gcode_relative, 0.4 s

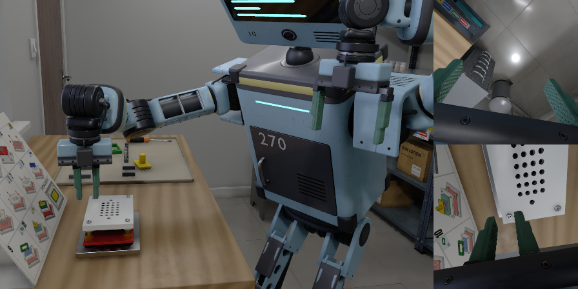R 602 -179 135, 0 0 -100, -87 50 0, 24. L 332 277 337, 0 0 -100, 0 100 0, 110. Base. Camera 994 616 491, -68 -68 -26, -72 70 5

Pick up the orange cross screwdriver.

T1 G91 G1 X-31.5 Y-66.3 Z17.0 A0.3 B-0.1 C24.9 S29.1
